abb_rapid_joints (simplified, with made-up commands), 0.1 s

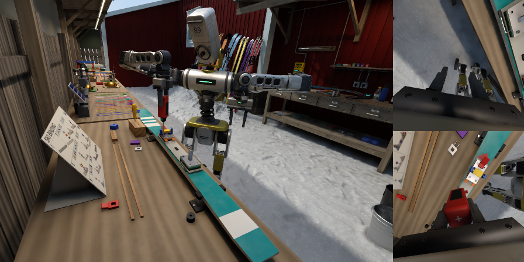R joints 113 43 -94 114 -69 94 165, 373 -143 301, -1 1 -100, -100 6 1, 42. L joints 106 64 -96 132 -79 92 -112, 322 221 234, 0 0 -100, 1 -100 0, 50. Torso joints 459. Base. Camera 1209 271 515, -90 -25 -36, -29 95 6
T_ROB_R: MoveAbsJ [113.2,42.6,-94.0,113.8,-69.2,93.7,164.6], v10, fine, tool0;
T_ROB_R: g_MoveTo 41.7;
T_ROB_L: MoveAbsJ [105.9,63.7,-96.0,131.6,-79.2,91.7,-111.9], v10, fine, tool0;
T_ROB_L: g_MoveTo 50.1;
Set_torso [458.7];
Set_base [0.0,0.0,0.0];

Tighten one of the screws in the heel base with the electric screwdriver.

T_ROB_R: MoveAbsJ [111.3,30.0,-94.4,101.1,-70.7,92.3,157.1], v600, fine, tool0;
T_ROB_R: g_MoveTo 31.6;
T_ROB_L: MoveAbsJ [105.8,63.8,-96.0,131.8,-79.3,91.6,-112.0], v10, fine, tool0;
Set_torso [459.6];
